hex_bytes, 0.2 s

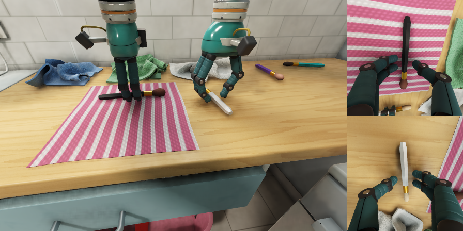R 100 160 324, 0 100 0, -97 0 -26, 31, tips 0 -25 146, 12 23 147, -12 23 146. L -98 156 335, -2 99 14, -13 -14 98, 30, tips 0 24 146, 12 -23 147, -12 -23 147. Base. Head -11 35. Camera 1060, 0 57 82, 100 0 0

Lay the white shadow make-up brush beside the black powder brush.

800800800800800800D328008447FF8007BE7FD8007BE7FD8008047E6800800800C22800800800800800800800800800800800800800800
